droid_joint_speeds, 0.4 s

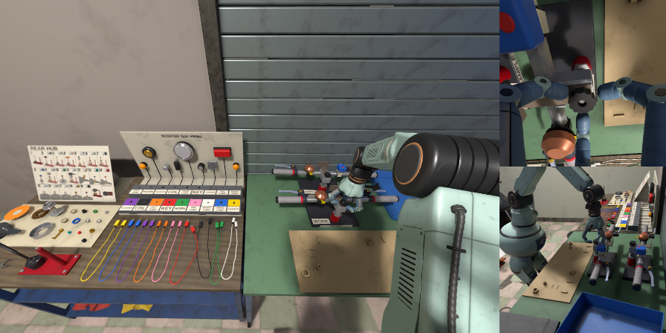R joints 23 35 86 3 52 -167, 506 -217 140, -1 0 -100, -79 61 1, 39, tips 0 -27 132, 24 14 132, -24 14 132. Torso joints 279. Base. Camera 57 208 740, 77 -2 -64, -3 -100 0

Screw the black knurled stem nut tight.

[0.00, 0.01, 0.00, 0.00, -0.01, 0.00, 0.73, 0.000, 0.000, 0.000, 0.000, 0.000, 0.000, 0.000, 0.000, 0.000, 0.000, 0.000, 0.000, 0.000]
